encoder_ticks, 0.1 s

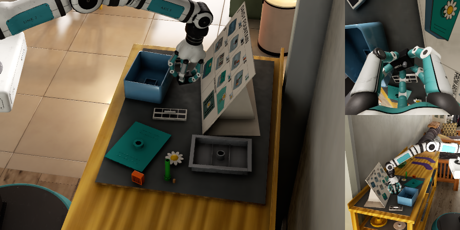R joints -18 69 50 5 71 93, 698 230 82, -18 2 -98, 22 -97 -6, 36, tips 0 -26 146, 31 -9 147, 15 21 146, -15 21 146, -31 -10 147. Torso joints 692. Base. Camera 587 -1390 1338, 3 75 -67, 100 -4 0
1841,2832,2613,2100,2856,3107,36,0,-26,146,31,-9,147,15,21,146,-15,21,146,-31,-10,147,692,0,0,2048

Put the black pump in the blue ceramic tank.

1825,2764,2687,2070,2848,2976,21,0,-17,142,17,-6,141,9,10,141,-8,11,141,-17,-7,142,692,0,0,2048
